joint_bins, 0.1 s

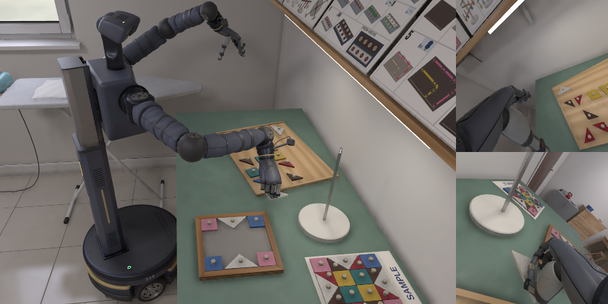R joints 91 83 -102 93 55 -98 119, 414 -632 872, -1 -4 -100, -31 -95 4, 3, tips 18 34 106, 18 58 108, 6 45 62, -10 42 56, -22 42 51. L joints 118 -1 -75 68 76 -101 67, 538 -91 1218, 0 0 -100, -100 0 0, 96, tips 15 12 123, 21 -106 124, 4 -106 125, -13 -107 122, -28 -104 102. Torso joints 625. Base. Camera -251 -1422 1740, 42 72 -56, 87 -49 2

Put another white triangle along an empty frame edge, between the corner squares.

126 130 130 117 134 122 136 1 128 128 128 128 128 128 128 128 128 128 128 128 128 128 128 128 128 128 128 128 128 128 255 128 128 128 128 128 128 128 128 128 128 128 128 128 128 128 128 128 128 128
